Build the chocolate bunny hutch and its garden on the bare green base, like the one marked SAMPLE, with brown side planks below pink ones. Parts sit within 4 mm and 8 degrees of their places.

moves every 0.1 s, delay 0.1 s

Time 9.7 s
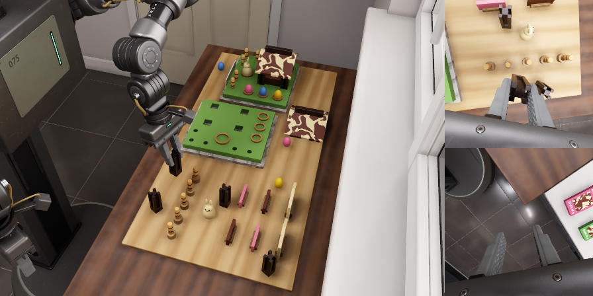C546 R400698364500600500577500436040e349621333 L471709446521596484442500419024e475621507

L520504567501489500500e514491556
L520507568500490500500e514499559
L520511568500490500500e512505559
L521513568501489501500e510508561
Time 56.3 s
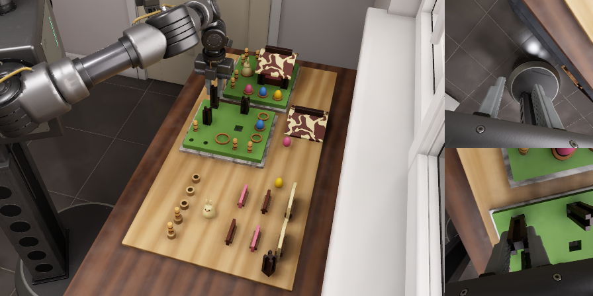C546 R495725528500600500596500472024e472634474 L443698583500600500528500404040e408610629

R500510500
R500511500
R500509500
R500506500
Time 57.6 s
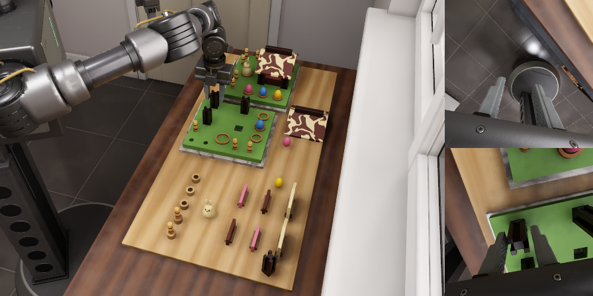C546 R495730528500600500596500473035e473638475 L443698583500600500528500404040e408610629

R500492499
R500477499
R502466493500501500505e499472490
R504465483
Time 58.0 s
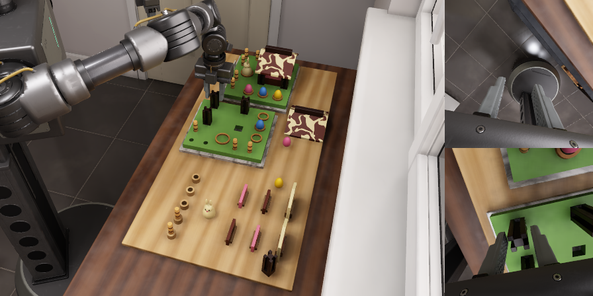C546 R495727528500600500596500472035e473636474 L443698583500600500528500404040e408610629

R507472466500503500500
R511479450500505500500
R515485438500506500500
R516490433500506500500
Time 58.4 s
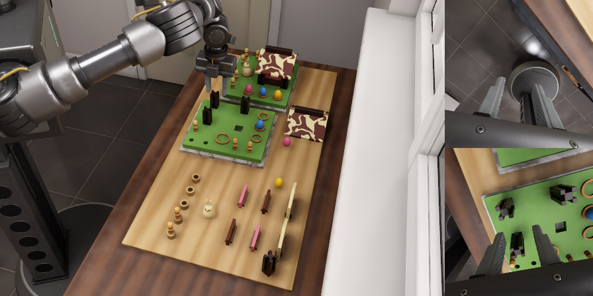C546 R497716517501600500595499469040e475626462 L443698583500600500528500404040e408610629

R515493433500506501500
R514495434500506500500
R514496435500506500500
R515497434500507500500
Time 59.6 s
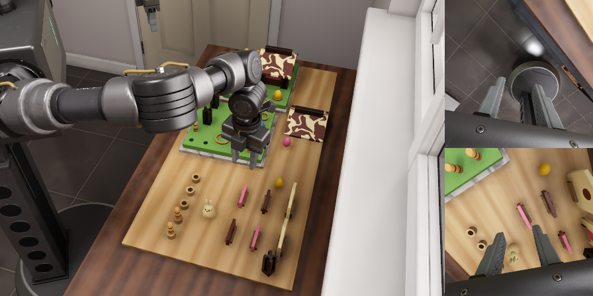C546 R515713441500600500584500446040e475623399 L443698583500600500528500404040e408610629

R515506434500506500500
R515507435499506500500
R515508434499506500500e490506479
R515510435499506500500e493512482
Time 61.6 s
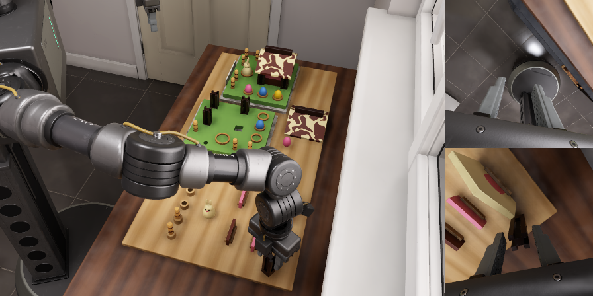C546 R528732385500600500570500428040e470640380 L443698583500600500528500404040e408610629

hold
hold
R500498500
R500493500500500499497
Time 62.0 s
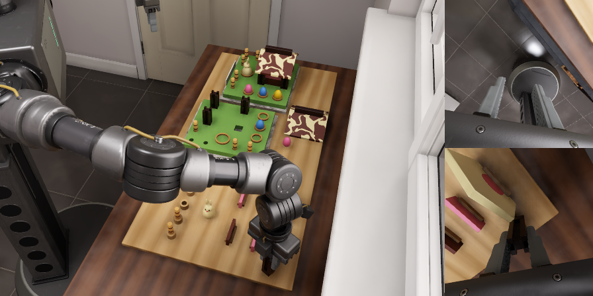C546 R528733385500600500570500428024e470643380 L443698583500600500528500404040e408610629

R500487500
R500475500500500500500
R499464502
R499453512500499500500
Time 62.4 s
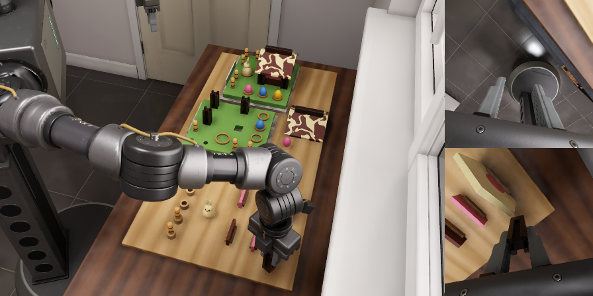C546 R528727385500600500570500428024e469640379 L443698583500600500528500404040e408610629

R497449524500497500500
R495454541500495500500e499469511
R493465553500493500500e502470517
R492476563500492501500e505477521
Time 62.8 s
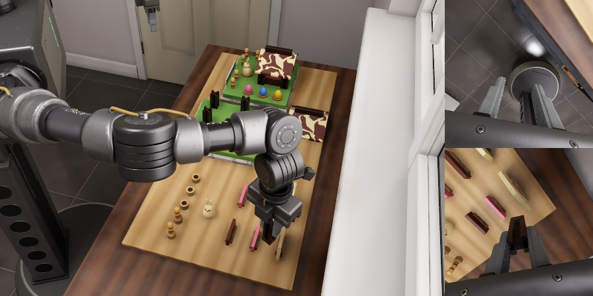C546 R526709395501600500573500432024e468630381 L443698583500600500528500404040e408610629

R492484566500491501500e508480526
R492491568500491501500e510483531
R492495568500491500500e511486534
R491499569501492500500e512493535
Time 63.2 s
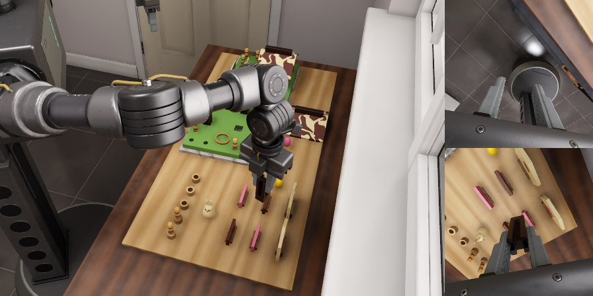C546 R523703421500600500580500441024e470621390 L443698583500600500528500404040e408610629

R491501568501492500500
R491505568500491500500
R492507569500491500500
R492509568500491500500
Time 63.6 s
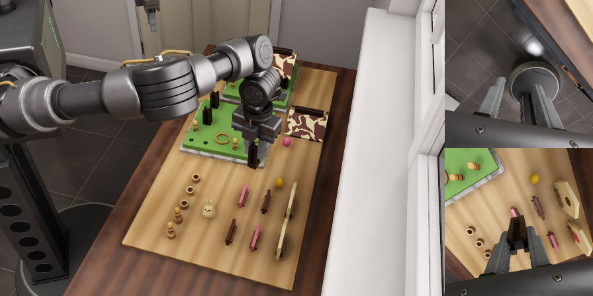C546 R520704447500600500587499450024e475619405 L443698583500600500528500404040e408610629

R492511567501492500500
R491513567501491500500
R491516567501491500500
R492520566500492500500
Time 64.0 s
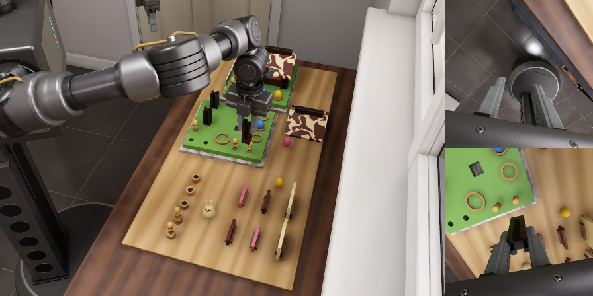C546 R517709473500600500592500461024e480622424 L443698583500600500528500404040e408610629

R493523563500492500500
R493527555500493500500
R494528544501494500500
R496525527
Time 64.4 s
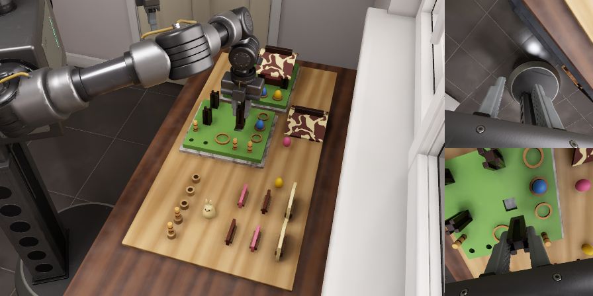C546 R514718497500600500595500470024e481629446 L443698583500600500528500404040e408610629

R498519513
R500510504500499499500
hold
R500500500
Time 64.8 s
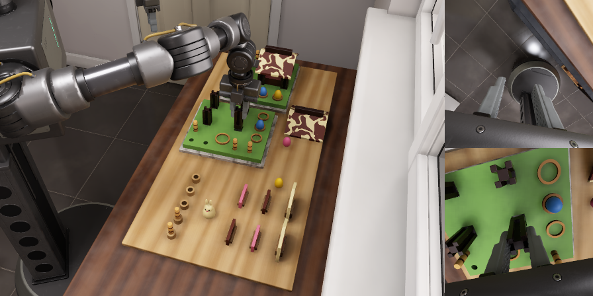C546 R513725502500600500596500473024e480635454 L443698583500600500528500404040e408610629

hold
hold
R500503499
R501506499
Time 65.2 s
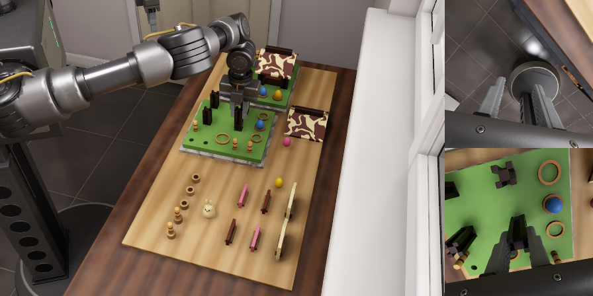C546 R513725502500600500596500473024e480635454 L443698583500600500528500404040e408610629

R500509499
R500509500499500500500
R500510500
R500510501
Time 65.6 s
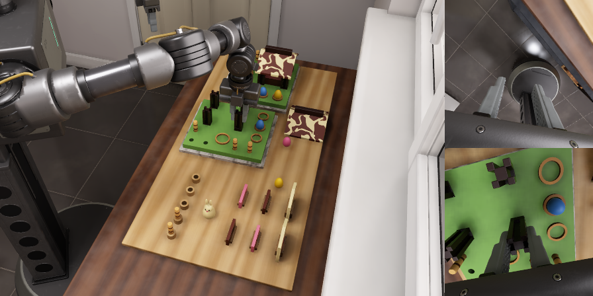C546 R513728502500600499596500473024e481636454 L443698583500600500528500404040e408610629

hold
hold
R500500500
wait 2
R500500500500500500511
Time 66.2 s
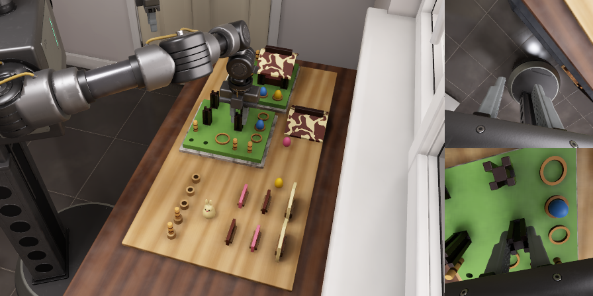C546 R513730502500600499596500473024e481638455 L443698583500600500528500404040e408610629

hold
hold
hold
hold
hold
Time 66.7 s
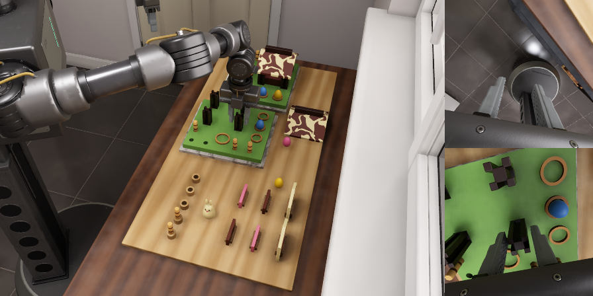C546 R513730502500600499596500473035e481638455 L443698583500600500528500404040e408610629

R500491500
R500477500
R502465494501500500487
R503464484
R507474467500501500500
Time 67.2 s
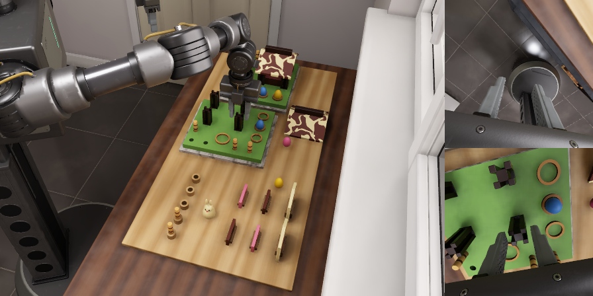C546 R514723502500600499596500473035e480634454 L443698583500600500528500404040e408610629

R512486449
R516497436
R517506431
R516512432500501501500
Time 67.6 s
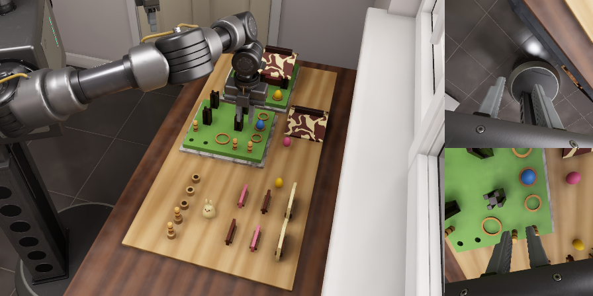C546 R518716485501600499596499472022e481628438 L443698583500600500528500404040e408610629

R516515433
R515519435500501500500
R515522436
R514524439
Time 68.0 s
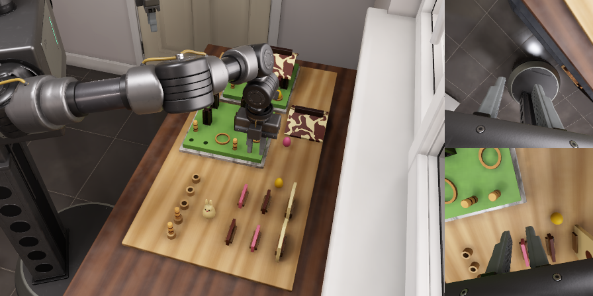C546 R524722459500600500596500471022e482631419 L443698583500600500528500404040e408610629

R513525446500501500500e498521470
R510523459e498521476
R506520475
R503512489
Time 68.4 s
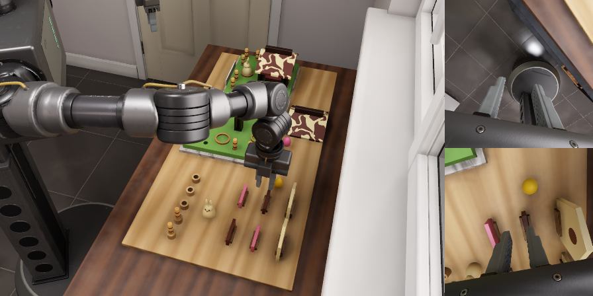C546 R529731438500600500595500470022e481638407 L443698583500600500528500404040e408610629

hold
hold
hold
R500500500
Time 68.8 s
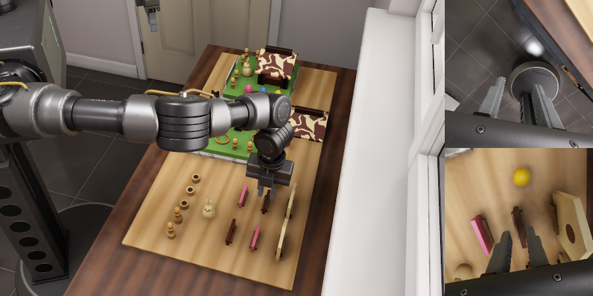C546 R530735435500600500595500470022e481640406 L443698583500600500528500404040e408610629

R500501500
R501504499
R501508498
R501509498
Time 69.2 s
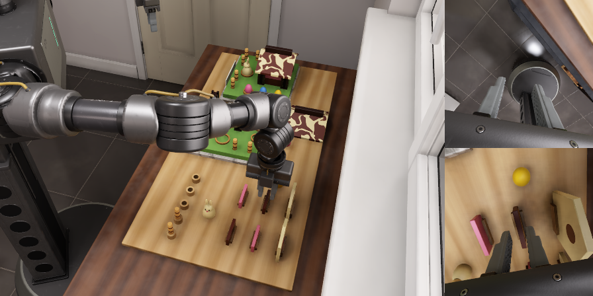C546 R530735435500600500595500470022e481641406 L443698583500600500528500404040e408610629

R501508499
R500509500
R499512500500500500486
R499509500
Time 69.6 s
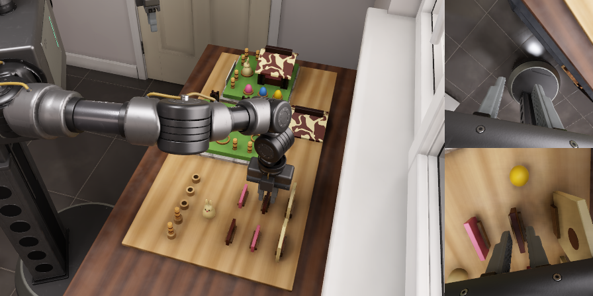C546 R530739434500600500595500470022e481643406 L443698583500600500528500404040e408610629

R500504500
hold
R500498501
R500490501
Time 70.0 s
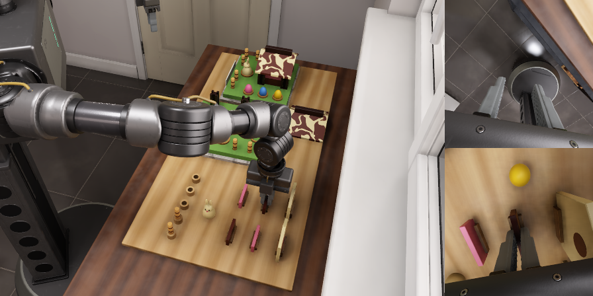C546 R530741434500600500595500470008e482644407 L443698583500600500528500404040e408610629

R500480502501500500497
R498471511
R495468522500500500500
R493468540
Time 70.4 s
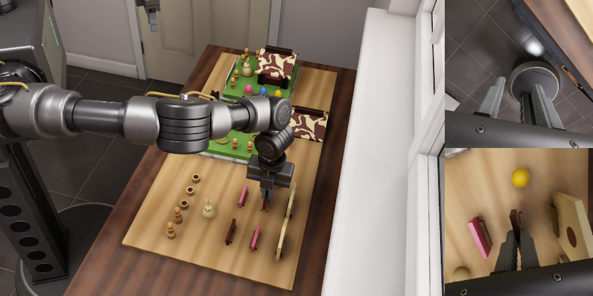C546 R530735435500600501595500470007e481641406 L443698583500600500528500404040e408610629

R490471552
R489475561500499500500
R489478563
R488481564
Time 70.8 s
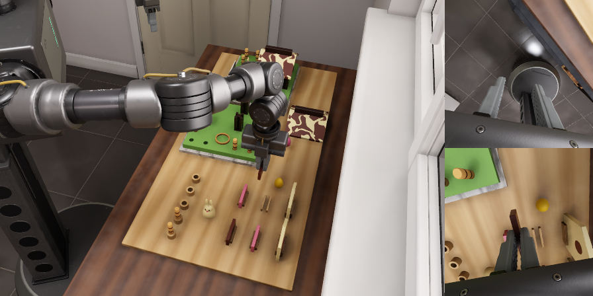C546 R527723453500600500596500470007e482634415 L443698583500600500528500404040e408610629

R488484563
R488487564500499500500
R489489565e495493556
R488492565e491491560
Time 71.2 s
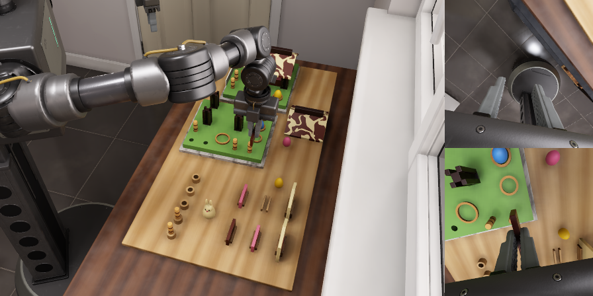C546 R522717478500600500596500471007e483631434 L443698583500600500528500404040e408610629

R488494564e488495561
R489500558500499500500e487503556
R491505549
R495509532
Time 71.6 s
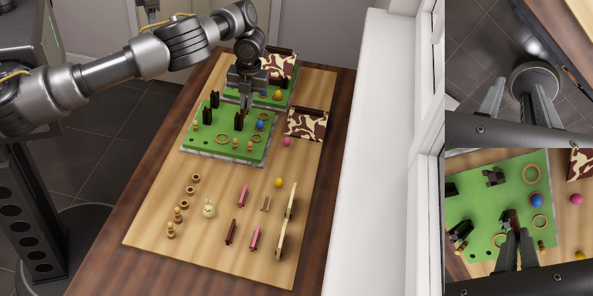C546 R518715502500600500596500472007e478629457 L443698583500600500528500404040e408610629

R497510518
R499508506
hold
hold
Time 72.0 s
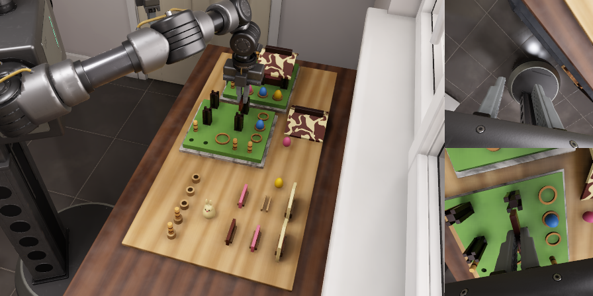C546 R516718512500600500596500472007e476633466 L443698583500600500528500404040e408610629

hold
hold
R500503499
R500507499499500501500
R500513499
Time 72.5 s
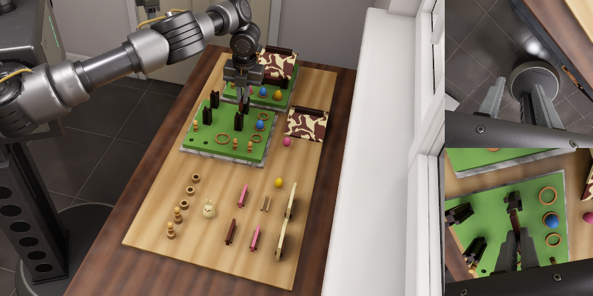C546 R516719512500600500596500472007e476633466 L443698583500600500528500404040e408610629

R500517500
R500526500
R500532500
R499529500
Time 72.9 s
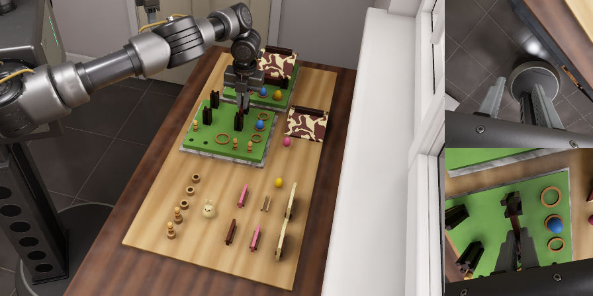C546 R516725511499600499596500472007e476638468 L443698583500600500528500404040e408610629

R500520500
R500510500
hold
hold
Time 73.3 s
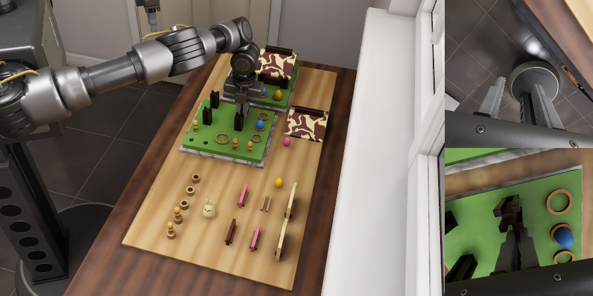C546 R516734511499600499596501472007e477644468 L443698583500600500528500404040e408610629

hold
R500500499500500500512
hold
hold
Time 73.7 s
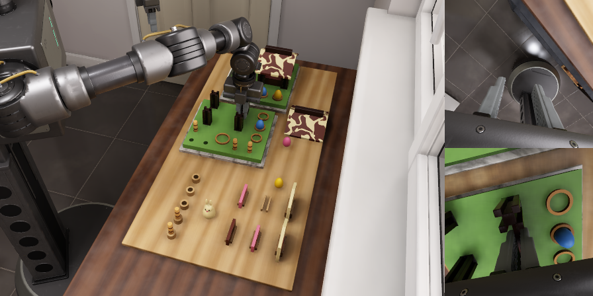C546 R516734511499600499596500472009e477644468 L443698583500600500528500404040e408610629

hold
R500499500
R500492500
R500482499500500500503
R499469495
